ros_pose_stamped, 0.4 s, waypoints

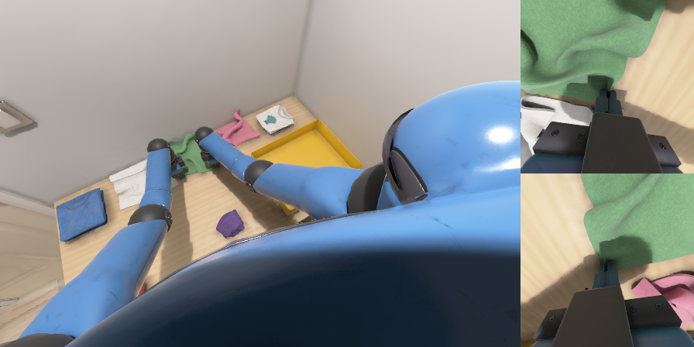R 595 -38 16, 0 0 -100, 99 -11 0, 3. L 616 131 16, 1 0 -100, -100 -9 -1, 5. Base. Camera 85 -27 851, 40 -19 -89, -43 -90 0
right_pose: {position: {x: 0.5953, y: -0.0384, z: 0.0156}, orientation: {x: 0.745, y: 0.667, z: 0.001, w: 0.003}}
right_gripper: {position: 0.0032}
left_pose: {position: {x: 0.6164, y: 0.1311, z: 0.0158}, orientation: {x: -0.738, y: 0.674, z: -0.003, w: 0.003}}
left_gripper: {position: 0.0048}
base: {forward: 0.0000, left: 0.0000, turn_left: 0.000}

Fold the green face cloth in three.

right_pose: {position: {x: 0.5936, y: -0.0390, z: 0.0221}, orientation: {x: 0.745, y: 0.667, z: -0.002, w: 0.002}}
right_gripper: {position: 0.0052}
left_pose: {position: {x: 0.6135, y: 0.1311, z: 0.0223}, orientation: {x: -0.738, y: 0.674, z: -0.001, w: 0.001}}
left_gripper: {position: 0.0056}
